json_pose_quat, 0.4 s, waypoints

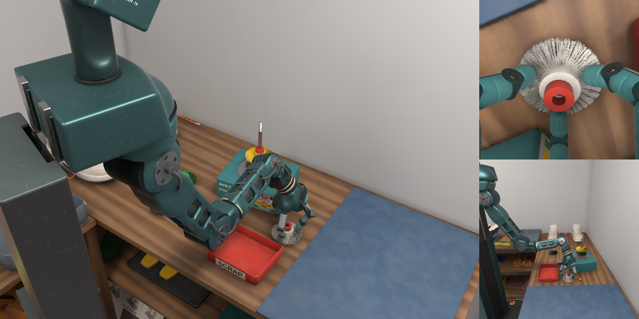R 546 104 816, 0 0 -100, -85 53 0, 49, tips 0 -33 153, 28 16 152, -28 16 152. Base. Camera -193 -639 1839, 48 64 -60, 80 -60 0
{"arm": {"position": [0.546, 0.104, 0.816], "rotation": [0.000, 0.483, -0.876, 0.000], "gripper": 0.049, "thumb": [0.000, -0.033, 0.153], "index": [0.028, 0.016, 0.152], "middle": [-0.028, 0.016, 0.152]}, "base": [0.000, 0.000, 0.000]}

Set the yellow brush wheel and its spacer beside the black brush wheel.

{"arm": {"position": [0.544, 0.118, 0.886], "rotation": [0.002, 0.483, -0.876, 0.000], "gripper": 0.096, "thumb": [0.000, -0.058, 0.153], "index": [0.050, 0.029, 0.152], "middle": [-0.050, 0.029, 0.152]}}
